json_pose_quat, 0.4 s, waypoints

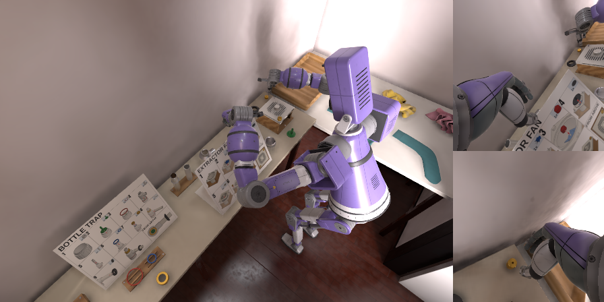R 672 -227 930, 1 0 -100, 61 -79 1, 37, tips 15 21 124, 24 73 125, 7 73 125, -10 40 66. L 445 300 1183, 0 0 -100, -95 30 0, 33, tips 15 -23 124, 24 -71 126, 7 -71 125, -10 -40 66. Base. Camera -111 815 2097, 43 -37 -82, -67 -74 -2
{"right": {"position": [0.672, -0.227, 0.930], "rotation": [0.003, 0.947, 0.321, 0.002], "gripper": 0.037, "thumb": [0.015, 0.021, 0.124], "index": [0.024, 0.073, 0.125], "middle": [0.007, 0.073, 0.125], "ring": [-0.010, 0.040, 0.066]}, "left": {"position": [0.445, 0.300, 1.183], "rotation": [0.001, -0.592, 0.806, -0.001], "gripper": 0.033, "thumb": [0.015, -0.023, 0.124], "index": [0.024, -0.071, 0.126], "middle": [0.007, -0.071, 0.125], "ring": [-0.010, -0.040, 0.066]}, "base": [0.000, 0.000, 0.000]}

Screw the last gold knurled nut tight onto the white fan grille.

{"right": {"position": [0.681, -0.220, 0.873], "rotation": [0.000, 0.947, 0.320, 0.001], "index": [0.024, 0.072, 0.125]}, "left": {"index": [0.024, -0.071, 0.125], "ring": [-0.010, -0.040, 0.065]}}
